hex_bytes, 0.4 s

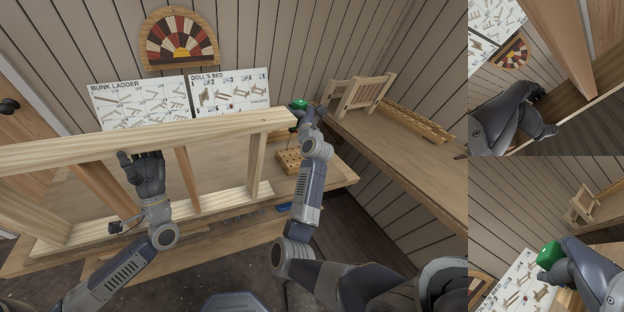R 207 322 590, -58 4 81, 81 -5 59, 2, tips 14 27 127, 23 48 113, 4 38 106, -12 47 117, -34 84 110. L -232 240 274, -2 -100 0, 29 -1 -96, 63, tips 15 -9 124, 21 -87 125, 4 -87 126, -12 -87 122, -27 -80 109. Base. Head -4 45. Camera 1395, 0 71 71, 100 0 0

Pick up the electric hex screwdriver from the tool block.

8188037DA800800800FFF800800800800800800800800800800800800800800800800800800800800800808800800800800800800800800800800800800800800800800800800800800
